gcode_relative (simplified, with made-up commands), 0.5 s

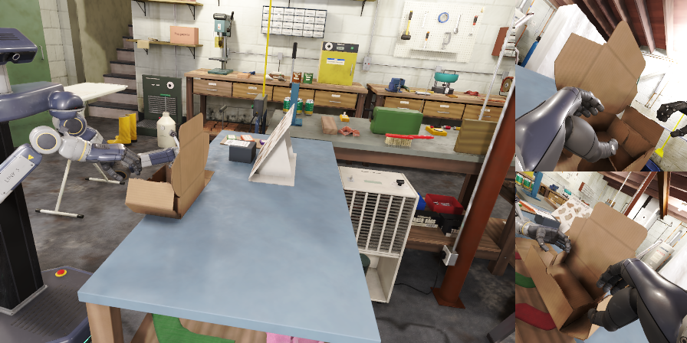R 508 -27 152, 24 39 -89, 67 59 44, 38, tips 15 21 125, 21 73 125, 4 73 125, -12 74 121, -27 76 109. L 547 223 93, 1 -99 -13, -92 5 -39, 55, tips 19 -15 124, 21 -84 125, 4 -85 125, -11 -88 121, -22 -92 108. Base. Camera 1120 -826 575, -23 90 -38, 96 27 7

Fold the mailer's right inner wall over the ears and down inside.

T1 G91 G1 X13.9 Y-55.2 Z-29.6 A6.3 B-10.2 C15.3 S38.1
T1 M100 (middle) 0.0 1.5 0.0
T2 G91 G1 X0.0 Y0.0 Z0.0 A0.0 B0.0 C0.0 S61.5
T2 M100 (thumb) 0.5 1.5 0.2
